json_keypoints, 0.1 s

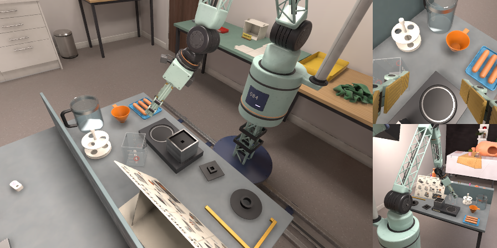R 716 -164 223, 32 -39 -87, -83 -56 -5, 105. Camera 1118 428 767, -53 -52 -68, -75 66 7
{"arm": {"points": [678.0, -117.5, 327.3, 767.7, -129.0, 226.6, 664.2, -198.7, 220.0]}}

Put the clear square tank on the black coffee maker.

{"arm": {"points": [712.2, -77.5, 312.8, 803.9, -83.7, 213.6, 710.6, -166.7, 211.0]}}
